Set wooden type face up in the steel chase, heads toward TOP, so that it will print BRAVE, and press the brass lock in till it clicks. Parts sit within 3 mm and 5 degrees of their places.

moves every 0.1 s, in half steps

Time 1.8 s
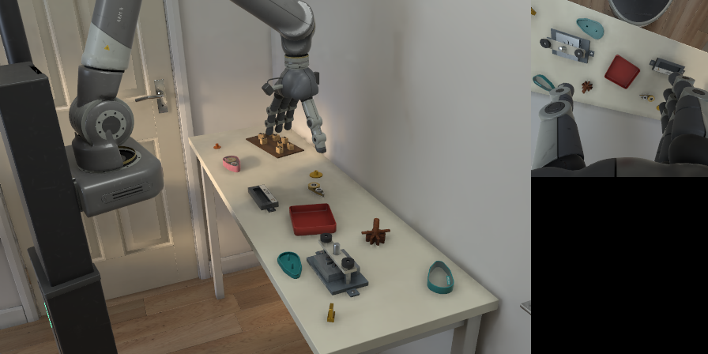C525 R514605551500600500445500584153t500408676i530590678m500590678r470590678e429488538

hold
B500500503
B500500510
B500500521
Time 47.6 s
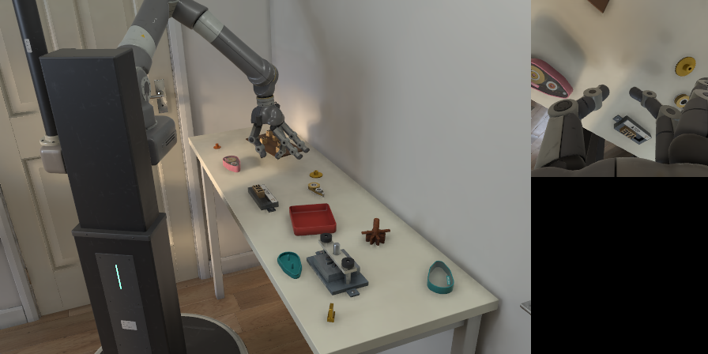C525 R495659656505600497587494451034t500470676i530624658m500528678r470622659e414530667

R523500624502562499500i500501499e470582546
R521500625502560499500i500501499
R523502624502560499500
R525502624502560499500
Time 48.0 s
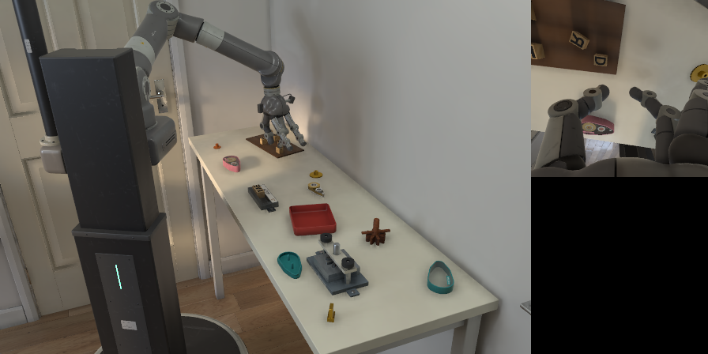C525 R500659684503600495555494417034t500470676i530623658m500528678r470622659e410548675

R522508614502554499500
R517516597502548499500
R512518565502532499500
R508512529504514499500e509528504
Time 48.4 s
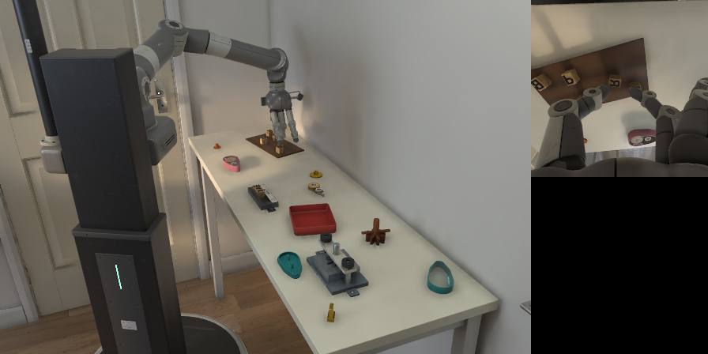C525 R504662705501600493523493403034t500470676i530623658m500528678r470622659e415562678

R504506507504506499500
hold
hold
hold
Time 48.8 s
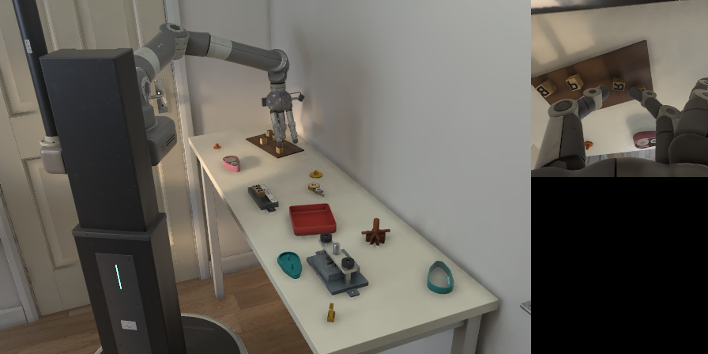C525 R504663706501600494520494402034t500470676i530623658m500528678r470622659e415564678

hold
R500502500
R502510501
R502520501
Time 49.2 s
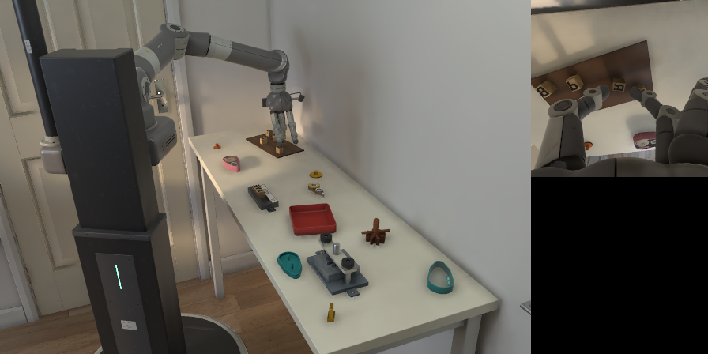C525 R504664706501600494520494402034t500470676i530623658m500528678r470622659e415565678

R500522500
R499518498
R499514498
R500508500
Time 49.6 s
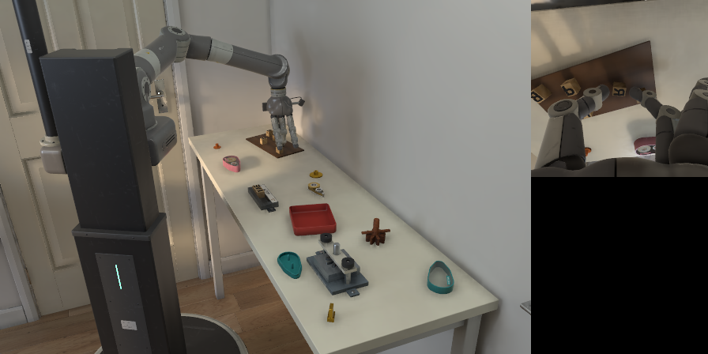C525 R504668706501600494520494402034t500470676i530623658m500528678r470622659e416567679

R500504500
hold
hold
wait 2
R500500500t500504500m500495500r500503498
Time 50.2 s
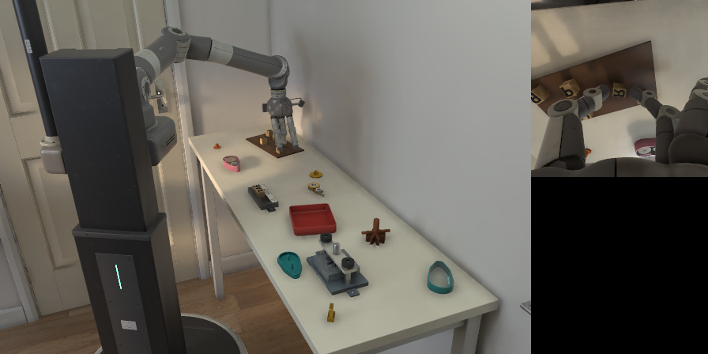C525 R504669706501600494520494402034t500470676i530623658m500528678r470622659e416567679

R500502500
Rt500504500m500495500
Rt500504500m500495500
Rt500504500m500495500
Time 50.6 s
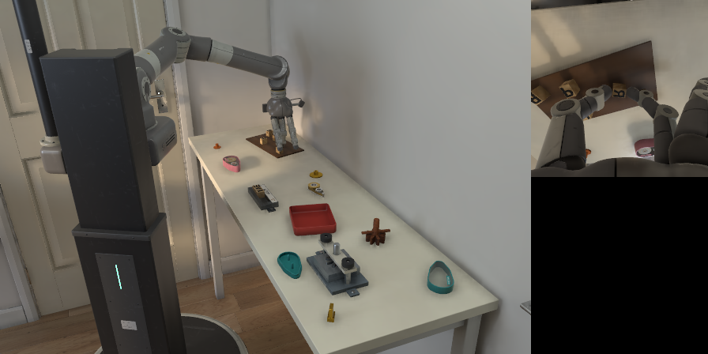C525 R504669706501600494520494402024t500475676i530623658m500522678r470624657e416567679

R500496500t500504500m500495500
R500478500t500499500m500498499
R500456494500496500500t500503499i500500499m500493497r500498502
R495438468500484500500t500507497i500496503m500488495r500493506
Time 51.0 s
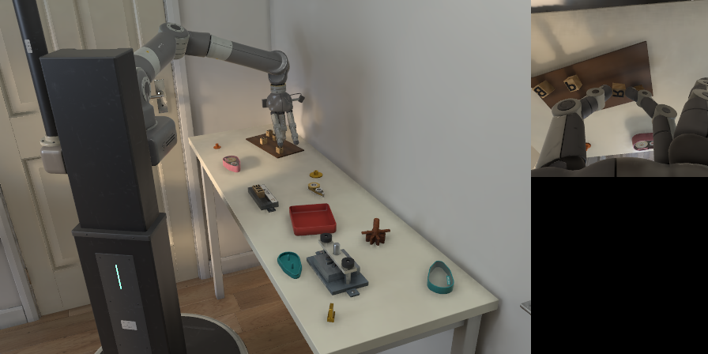C525 R504662705501600495523494403021t500475676i530622660m500519678r470624658e415564678

R489432441500472500500t500510497i500493506m500486495
R484450409500458500500i500493506r500492506
R482472387498448501500i500494504r500492506e476422480
R481488376498444501500t500509497i500495504r500492506e487426475
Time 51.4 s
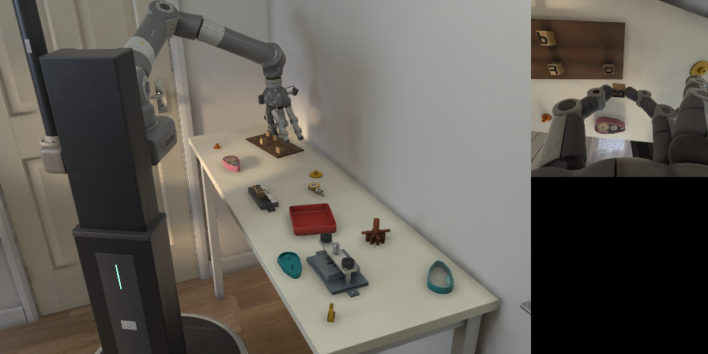C525 R501653683503600496555495416019t500476675i530611668m500519678r470614665e409546675

R481498374498442501500i500495503r500492505e499426469
R480500373498442501500i500494504r500492505e512426463
R483498374498442501500r500492505e523426456
R481500374498442501500i500495503r500492505e531428449
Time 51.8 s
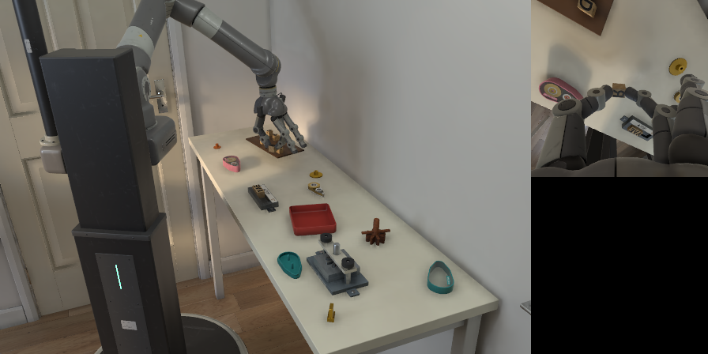C525 R496653655505600498586495449019t500476675i530606672m500519678r470605671e412529666

R481500374498442501500r500492505
R481500376498442501500
R481500376498442501500i500498501r500496502
R481500374498442501500
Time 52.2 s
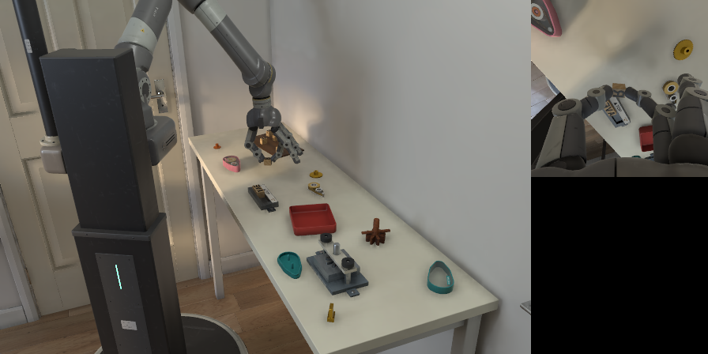C525 R492653627506600500600494492019t500476675i530603673m500519678r470598675e423513650

R479500377498442501500e557450415
R482506387498446501500i500498501r500499500e556464420
R484512399498452501500e558474425
R489524424498466501500r500498501e554492443
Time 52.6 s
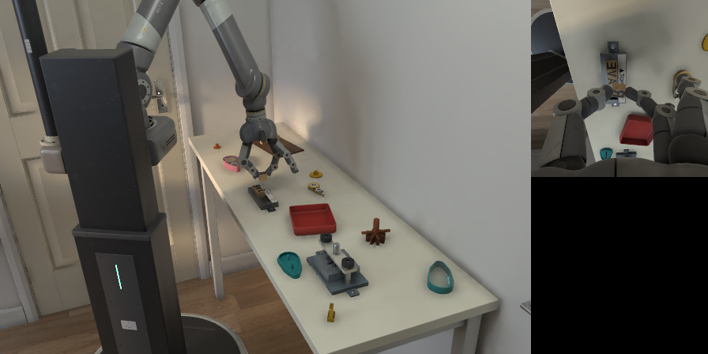C525 R488655603506600502595494530019t500476675i530601674m500519678r470596676e436503631

R493536452500478500500e553510466
R496540478500488500500e546518485
R498536494e536520496
R499526498i500498501r500499500e523516502
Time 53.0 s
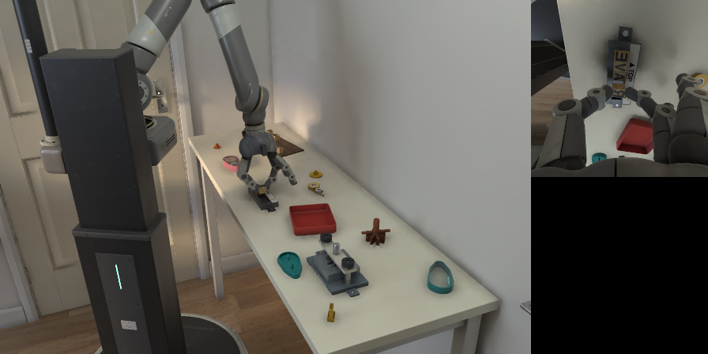C525 R487663599505600503592494538019t500476675i530601674m500519678r470595677e447506625

R500516500e515510500
Re506504500
R500502500
R500500500
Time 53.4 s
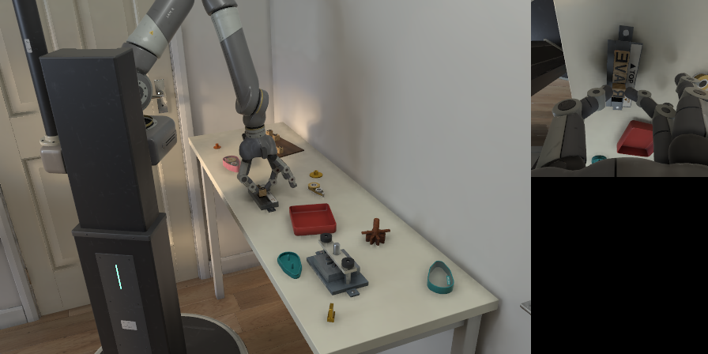C525 R487665599505600502593494537019t500476675i530599675m500519678r470594677e449508626

hold
hold
R501504502500496500500
R501508502500494500500
R501510502
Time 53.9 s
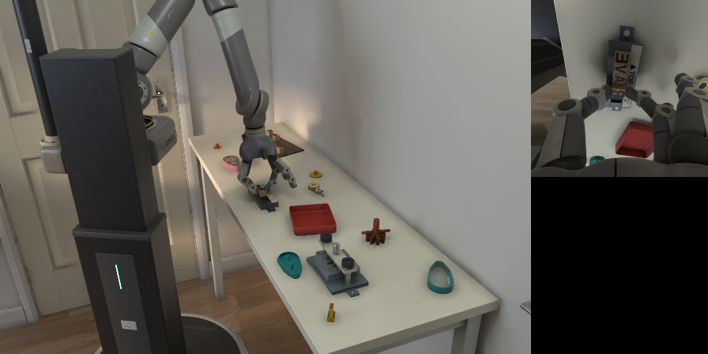C525 R487666599505600503592494540019t500476675i530599675m500519678r470594676e450508625

R500510500
R498508501
R499504502
R499504504
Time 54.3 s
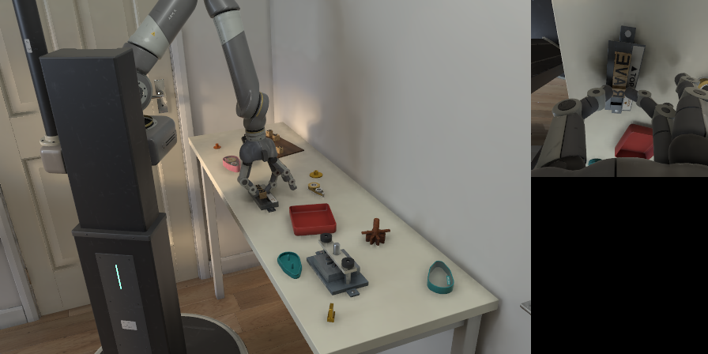C525 R487667599505600503591494540019t500476675i530599675m500519678r470594676e451509625

R499504504
hold
hold
Rt500507498m500490497
R500502500t500502499m500497499
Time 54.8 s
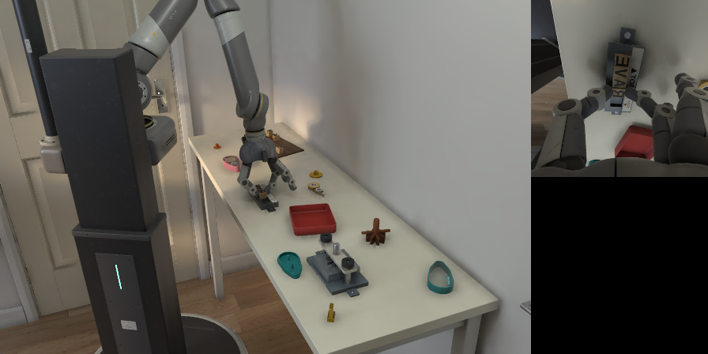C525 R487668600505600503592494540019t500477675i530599675m500519678r470594676e451510626

Rt500499500m500501500
Rt500497500m500502500
Rt500496500m500503499
R500500500t500495500m500503499
